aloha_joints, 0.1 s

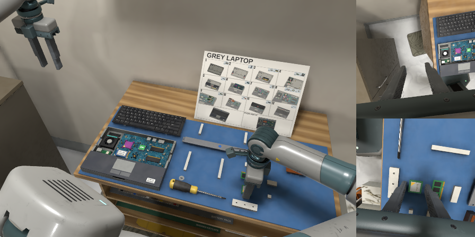R joints 97 73 -101 130 -92 85 -22, 443 -377 846, 0 0 -100, 98 -19 0, 48. L joints 124 33 -112 60 116 -103 14, 699 335 1154, 0 0 -100, -19 -98 0, 50. Torso joints 609. Base. Camera -56 -180 1696, 69 6 -72, 8 -100 0
[2.173, 0.571, -1.948, 1.050, 2.019, -1.793, 0.239, 0.39, 1.690, 1.270, -1.767, 2.263, -1.602, 1.482, -0.388, 0.37, 0.609, 0.000, 0.000, 0.000]

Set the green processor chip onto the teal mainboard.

[2.173, 0.571, -1.948, 1.049, 2.019, -1.793, 0.239, 0.39, 1.690, 1.270, -1.767, 2.262, -1.601, 1.483, -0.389, 0.21, 0.608, 0.000, 0.000, 0.000]
